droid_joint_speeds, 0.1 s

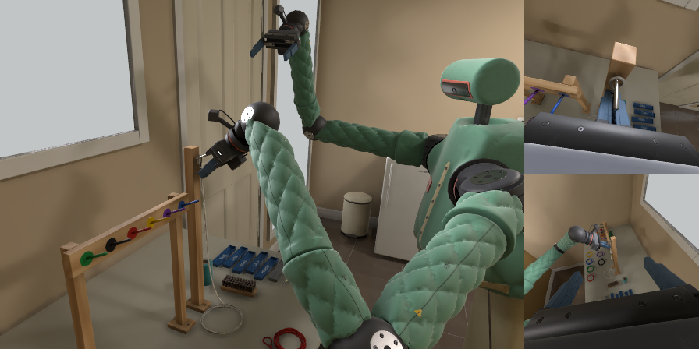R joints 90 28 -34 103 -83 85 2, 694 -26 714, 28 81 -52, 96 -28 8, 110. L joints 65 56 -36 120 -119 89 37, 780 324 418, 72 -14 -68, -19 -98 0, 4. Torso joints 638. Camera 452 1110 679, 21 -93 -30, -97 -23 2

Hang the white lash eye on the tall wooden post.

[0.00, 0.00, 0.00, 0.00, 0.00, 0.00, 0.00, 0.00, -0.01, -0.02, -0.02, -0.02, -0.03, -0.02, -0.01, 0.98, 0.000]
